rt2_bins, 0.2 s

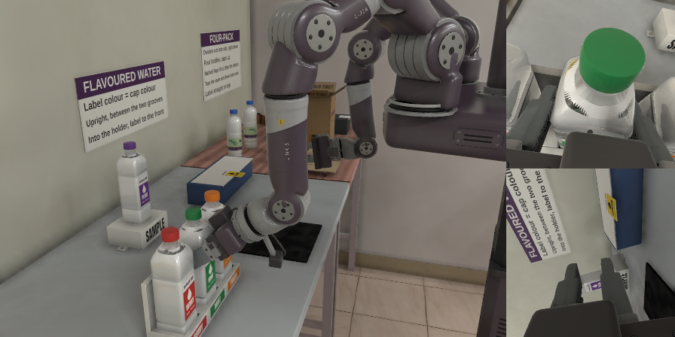R 469 -90 149, 92 37 -16, -16 -3 -99, 24. L 390 471 118, 80 17 -58, 20 -98 0, 73. Base. Camera -93 1055 544, 49 -81 -32, -86 -51 -2

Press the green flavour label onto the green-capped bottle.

0 128 128 128 128 128 128 190 120 126 142 128 128 128 56 128 128 128
